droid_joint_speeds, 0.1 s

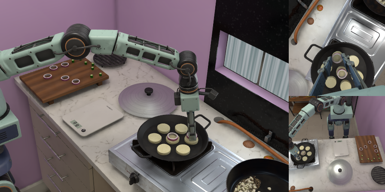R joints 36 63 -4 44 4 66 -1, 597 -442 160, 11 -8 -99, -62 -78 0, 39. Torso joints 445. Base. Camera -231 -1235 1101, 50 65 -57, 80 -60 2

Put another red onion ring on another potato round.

[0.00, 0.02, 0.00, 0.02, 0.00, -0.02, 0.00, 0.72, 0.000, 0.000, 0.000, 0.00]
